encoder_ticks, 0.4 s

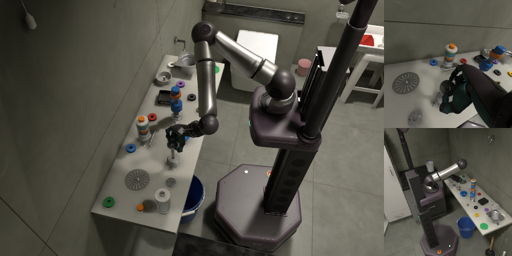R joints 20 69 63 125 56 -83 -10, 471 159 948, 32 28 -91, 66 -75 0, 25, tips 16 19 107, 17 74 108, 6 44 65, -10 41 58, -22 41 52. Torso joints 783. Base. Camera 285 961 2070, 8 -63 -77, -99 -12 0
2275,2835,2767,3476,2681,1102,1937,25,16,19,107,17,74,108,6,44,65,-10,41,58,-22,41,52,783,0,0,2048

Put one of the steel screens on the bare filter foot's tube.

2235,2917,2677,3439,2588,1107,1991,21,17,21,107,17,71,107,6,44,66,-10,42,58,-21,41,52,783,0,0,2048
